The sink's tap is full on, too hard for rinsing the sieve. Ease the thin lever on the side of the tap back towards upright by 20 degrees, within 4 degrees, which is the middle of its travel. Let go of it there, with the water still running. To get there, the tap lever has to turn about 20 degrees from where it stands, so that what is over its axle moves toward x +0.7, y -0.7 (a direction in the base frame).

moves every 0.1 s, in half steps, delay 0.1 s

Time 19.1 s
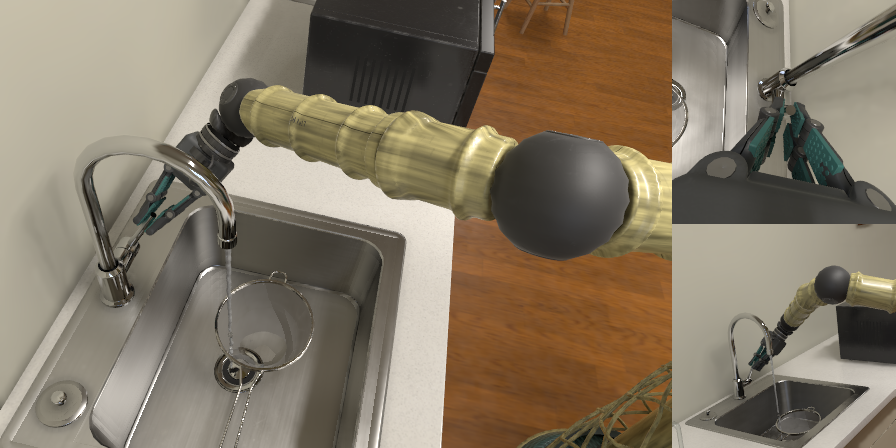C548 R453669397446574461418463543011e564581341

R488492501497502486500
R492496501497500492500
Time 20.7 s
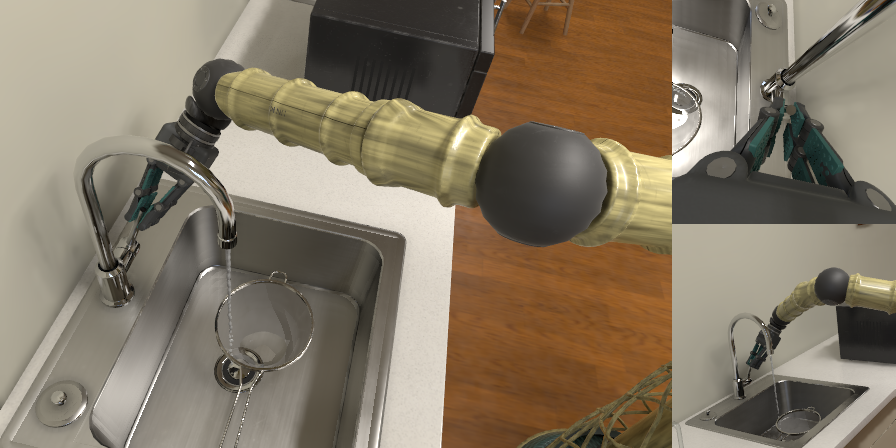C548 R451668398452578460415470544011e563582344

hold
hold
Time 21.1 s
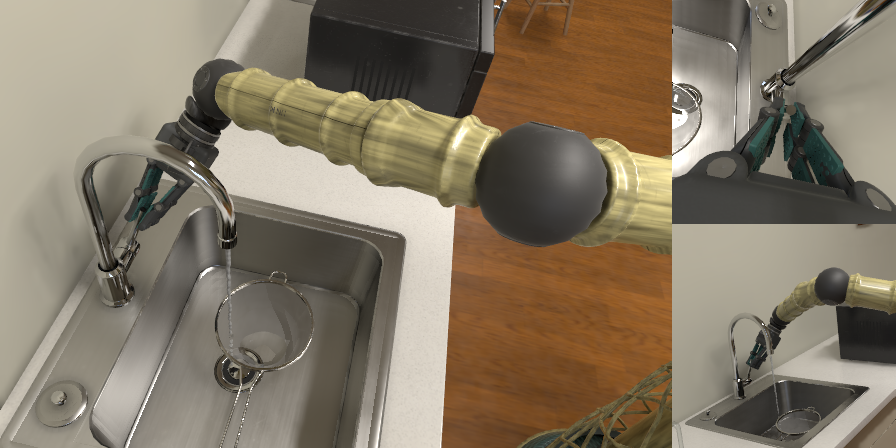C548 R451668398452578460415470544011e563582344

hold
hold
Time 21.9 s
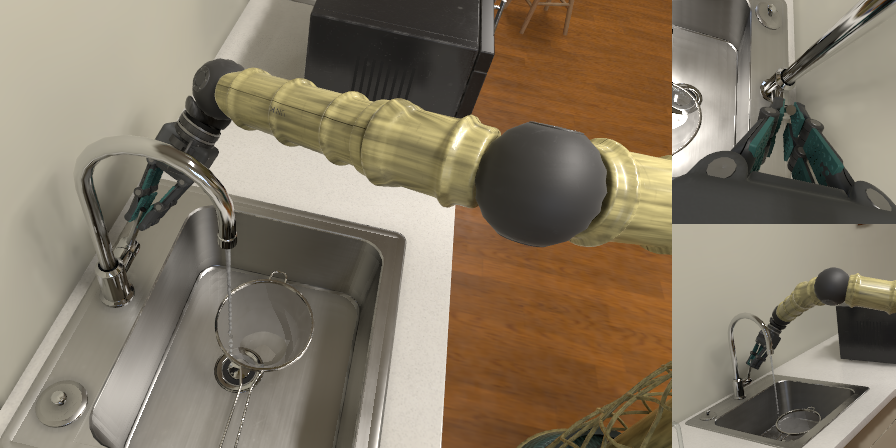C548 R451668398452578460415470544011e563582344

hold
hold
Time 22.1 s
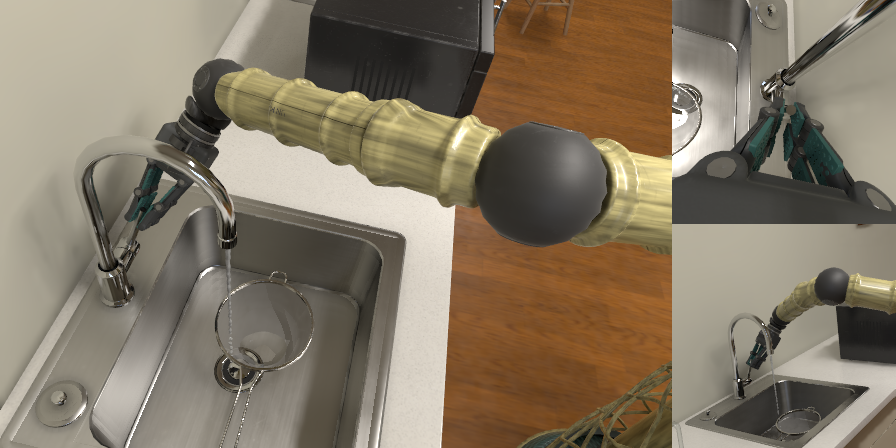C548 R451668398452578460415470544021e563582344

R502500498
R504496498
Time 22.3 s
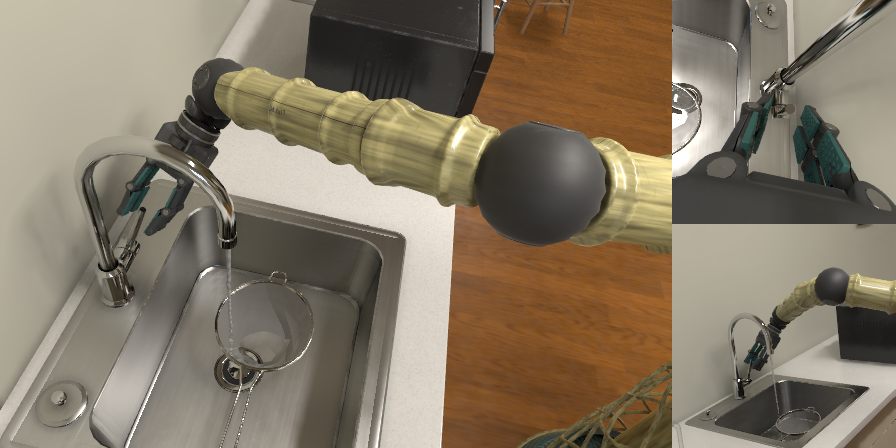C548 R451668398452578460415470544041e563582344

R506488503500502502500
R513478509501502506500
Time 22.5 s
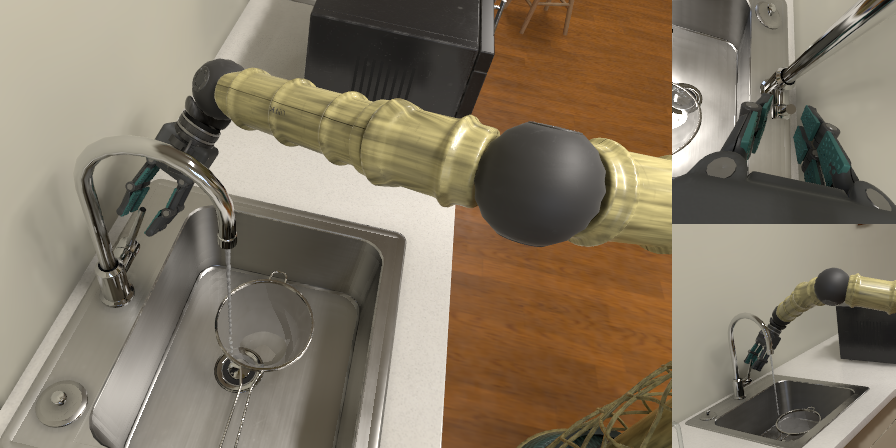C548 R451668398451578460415470544041e563581344

R528466515501500508500
R540452522503500510520
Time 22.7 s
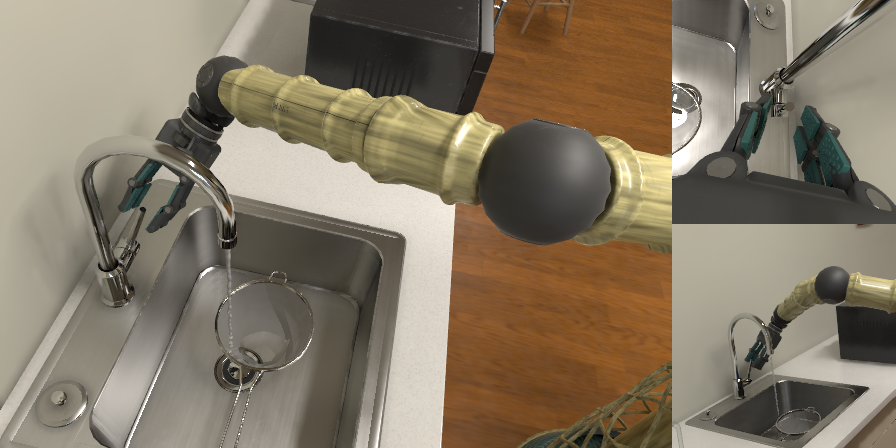C548 R453665399449576460416468545041e564578343

R555446527503500514500
R565446527501500514540
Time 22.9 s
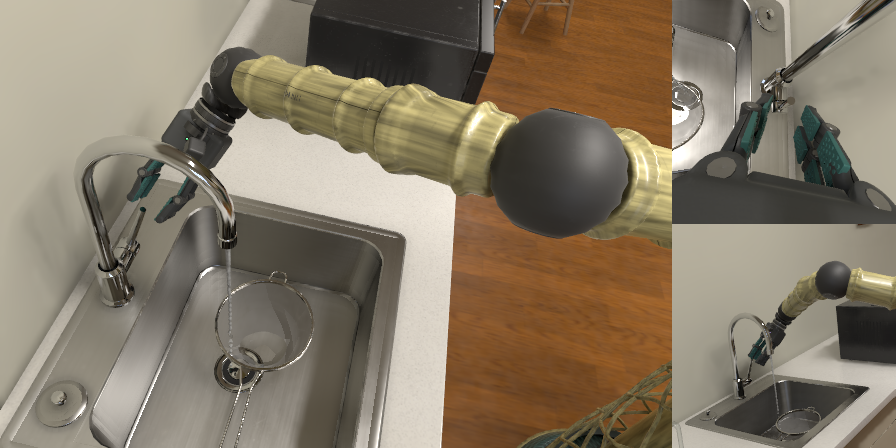C548 R458660402446575461418464544050e567572341

R573454525501500514528
R573462525503502512531
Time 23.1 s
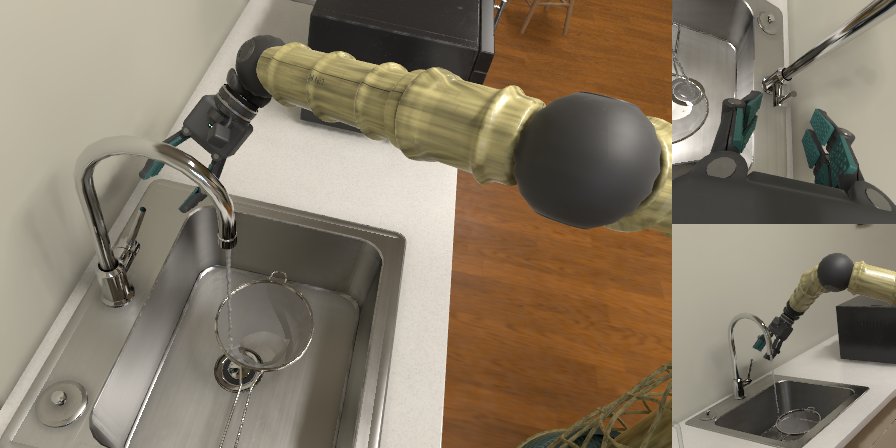C548 R465654405442571461420459544084e570566339

R568472519503502512500
R560480512501500510515
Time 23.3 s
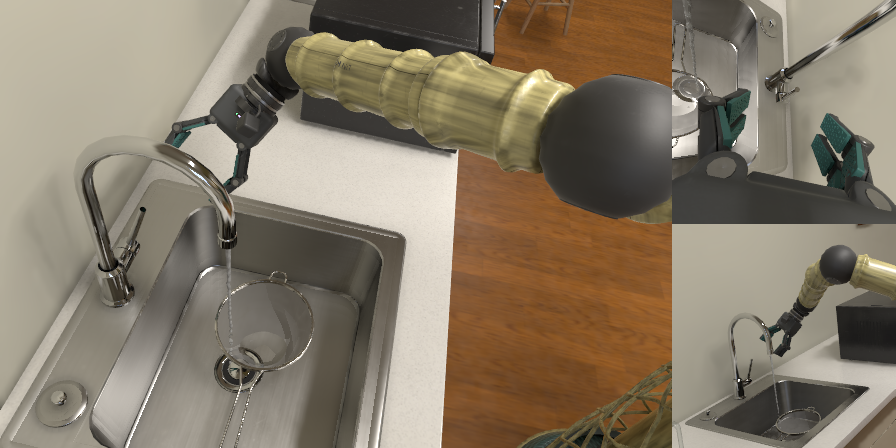C548 R473650408438569463423454544104e572562337

R543488508501498506500
R522494504
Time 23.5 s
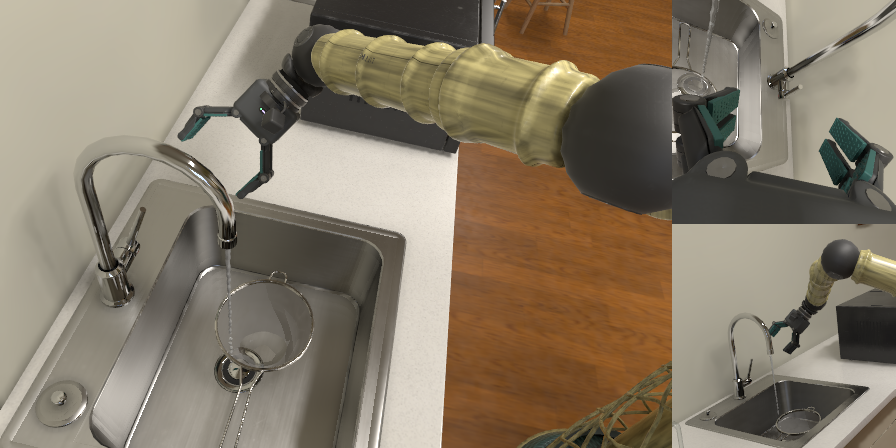C548 R479649409435567463425451544112e574559336

R508498501500500500500
hold
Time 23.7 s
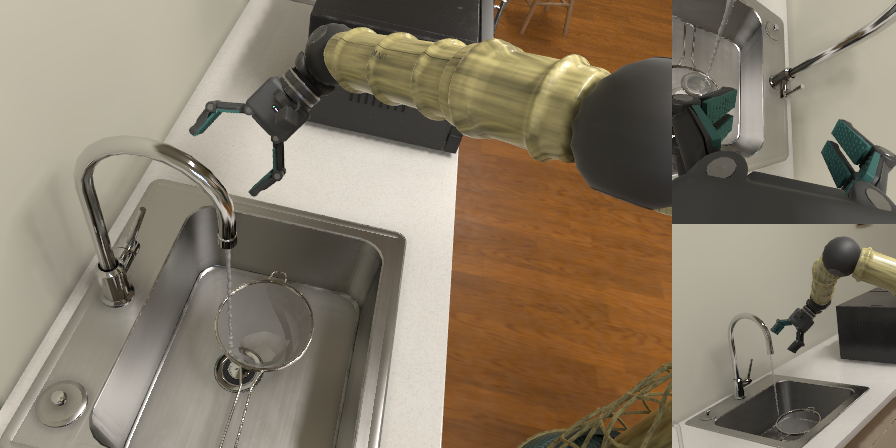C548 R481648409435566463425451544112e574559336

R502500498
hold
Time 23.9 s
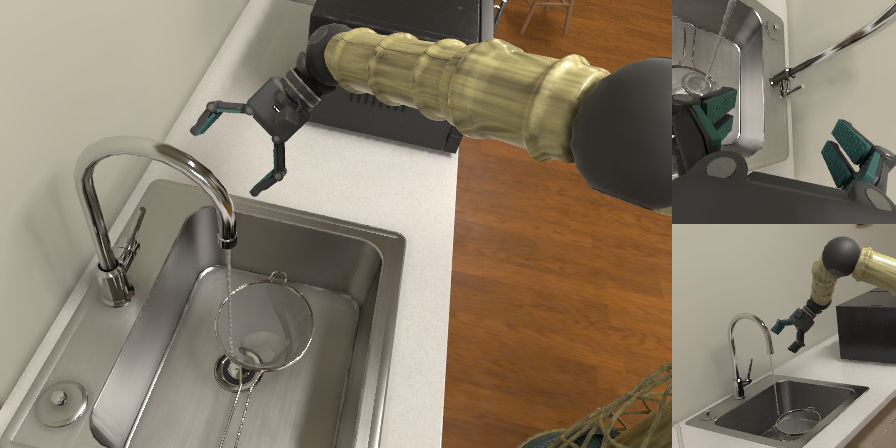C548 R481648409435566463425451544112e574559336

hold
hold
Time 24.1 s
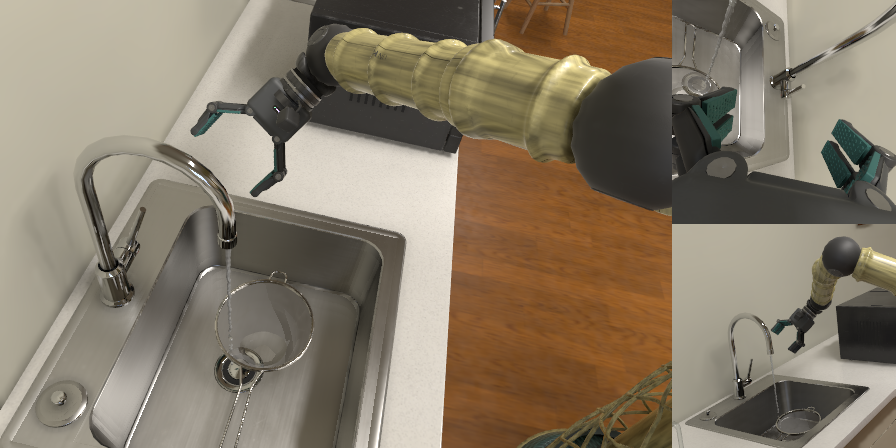C548 R481648409435566463425451544112e574559336

hold
hold
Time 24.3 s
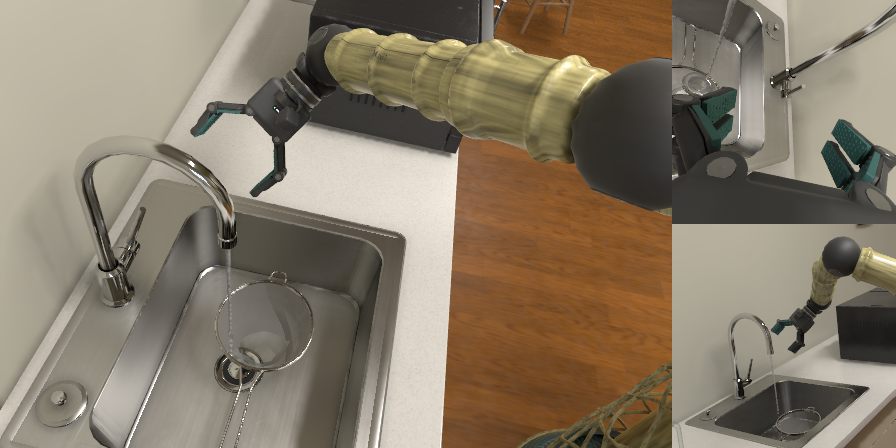C548 R481649409435567463425451544112e574559336

hold
hold
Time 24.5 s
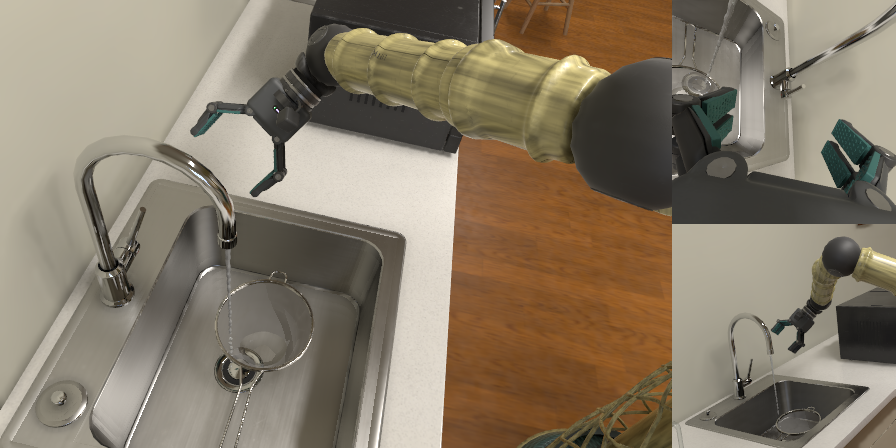C548 R481648409435567463425451544112e574559336

hold
hold
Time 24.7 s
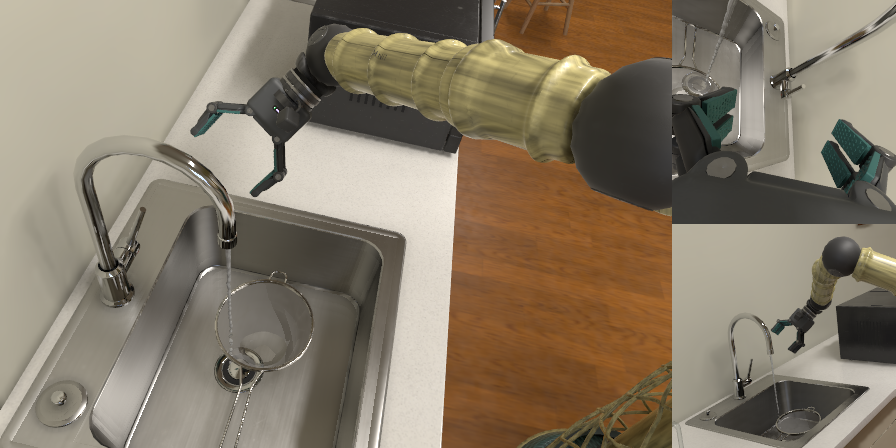C548 R481648409435567463425451544112e574559336

hold
hold
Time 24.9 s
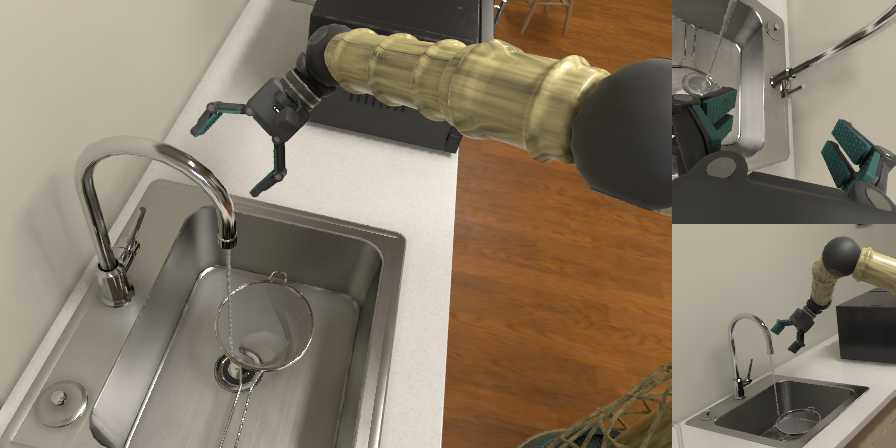C548 R481648409435567463425451544112e574559336

hold
hold
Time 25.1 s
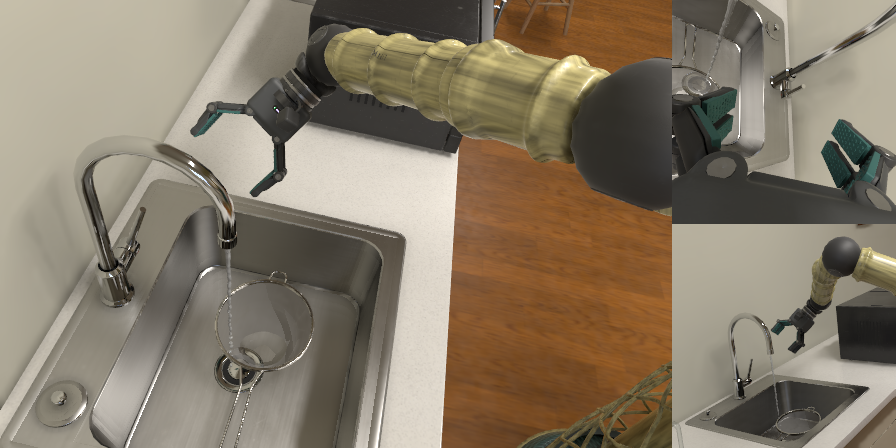C548 R481648409435567463425451544112e574559336

hold
hold
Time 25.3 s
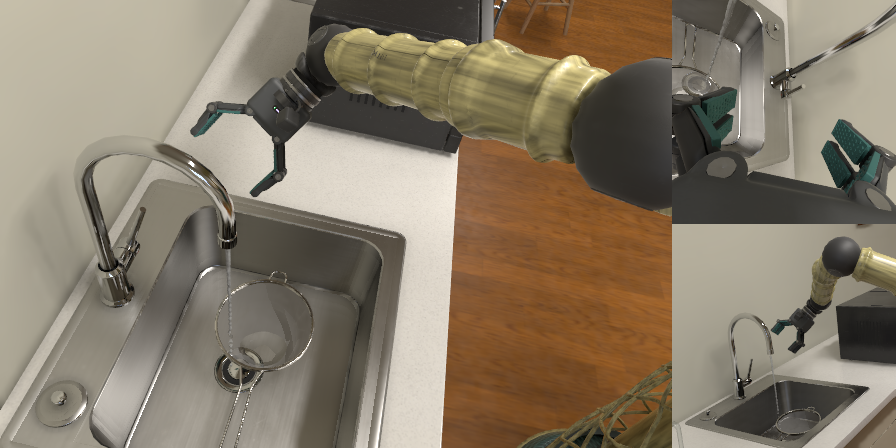C548 R481648409435567463425451544112e574559336

hold
hold
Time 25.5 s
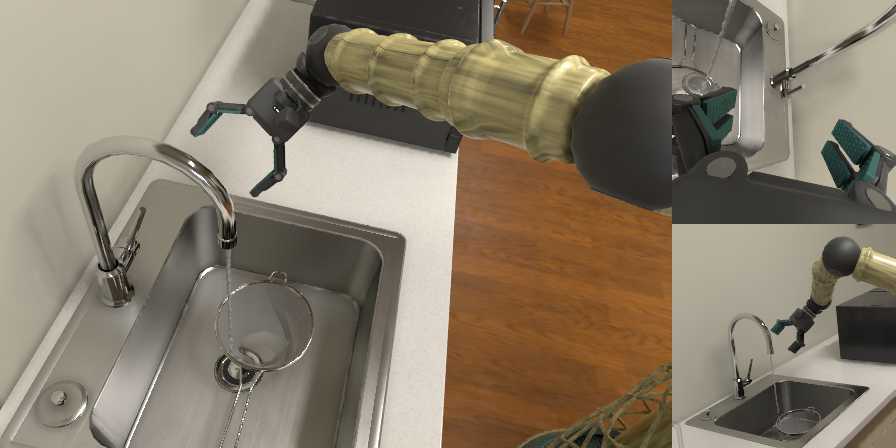C548 R481648409435567463425451544112e574559336

hold
hold
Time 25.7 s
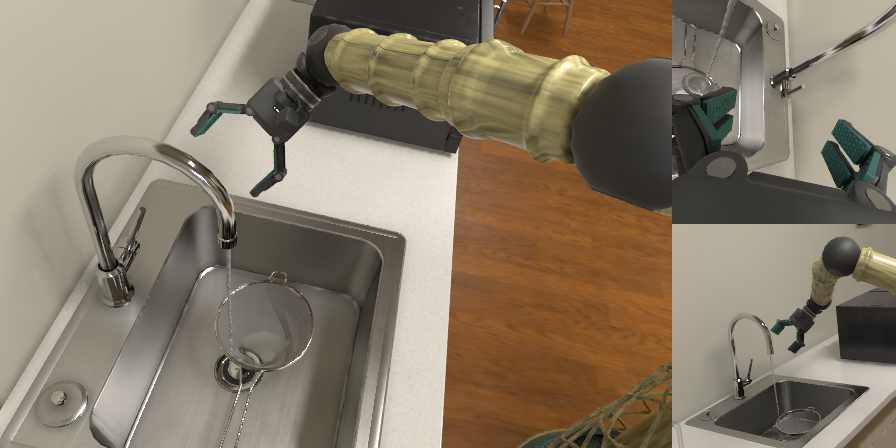C548 R481648409435567463425451544112e574559336

hold
hold
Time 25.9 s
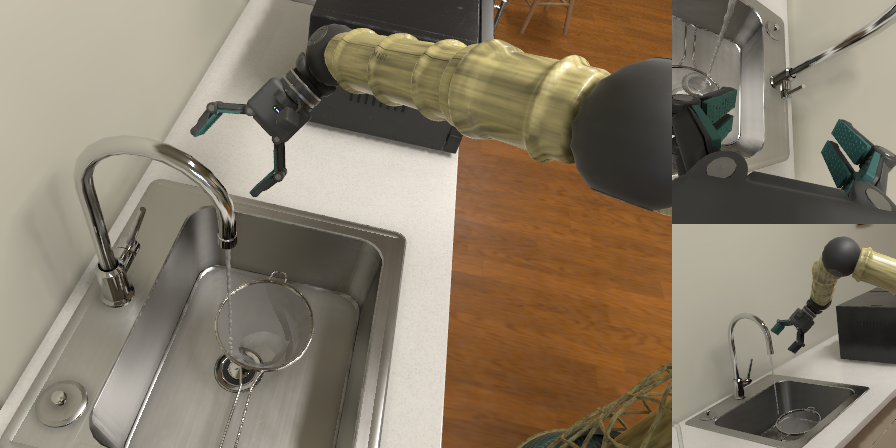C548 R481648409435567463425451544112e574559336

hold
hold
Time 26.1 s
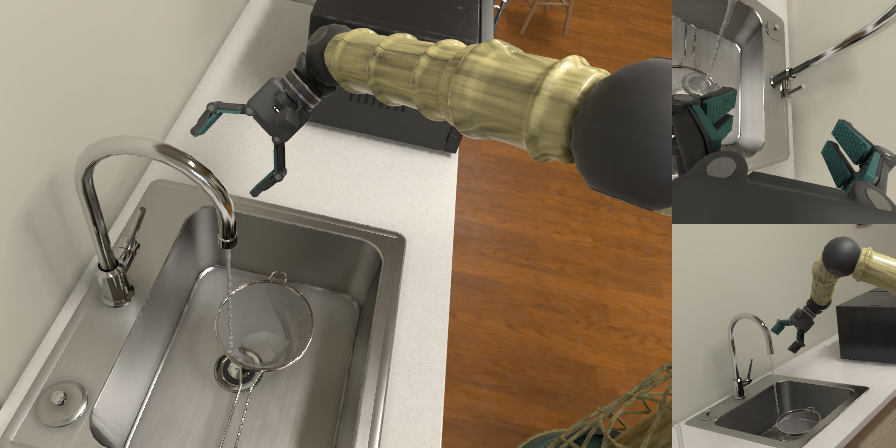C548 R481648409435567463425451544112e574559336

hold
hold
